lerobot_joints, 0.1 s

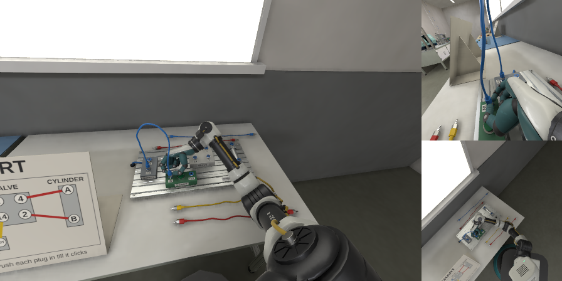R joints 30 34 92 93 -95 -3, 479 -221 50, -44 62 -65, 80 60 4, 3, tips 21 35 105, 18 60 109, 6 45 63, -10 42 56, -22 41 51. Torso joints 259. Base. Head -41 36. Camera 113 -62 565, 55 -53 -65, -65 -76 7
{"j1.pos": 30.1, "j2.pos": 33.9, "j3.pos": 91.7, "j4.pos": 93.4, "j5.pos": -94.6, "j6.pos": -2.6, "grip.pos": 3, "thumb_x.pos": 21.4, "thumb_y.pos": 35.0, "thumb_z.pos": 105.4, "index_x.pos": 17.9, "index_y.pos": 59.9, "index_z.pos": 108.8, "middle_x.pos": 6.4, "middle_y.pos": 45.2, "middle_z.pos": 62.6, "ring_x.pos": -10.2, "ring_y.pos": 42.5, "ring_z.pos": 55.9, "little_x.pos": -21.7, "little_y.pos": 41.4, "little_z.pos": 51.0, "t1.pos": 258.7, "forward.pos": 0.0, "left.pos": 0.0, "turn_left.pos": 0.0, "pan.pos": -41.0, "tilt.pos": 35.5}

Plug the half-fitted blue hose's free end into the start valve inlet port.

{"j1.pos": 29.3, "j2.pos": 33.8, "j3.pos": 92.2, "j4.pos": 93.3, "j5.pos": -94.6, "j6.pos": -2.6, "grip.pos": 0, "thumb_x.pos": 21.5, "thumb_y.pos": 58.9, "thumb_z.pos": 89.5, "index_x.pos": 24.2, "index_y.pos": 35.4, "index_z.pos": 90.5, "middle_x.pos": 6.4, "middle_y.pos": 44.5, "middle_z.pos": 63.4, "ring_x.pos": -10.4, "ring_y.pos": 42.8, "ring_z.pos": 55.7, "little_x.pos": -21.1, "little_y.pos": 40.8, "little_z.pos": 51.5, "t1.pos": 258.4, "forward.pos": -0.1, "left.pos": 0.0, "turn_left.pos": 0.0, "pan.pos": -40.9, "tilt.pos": 35.6}
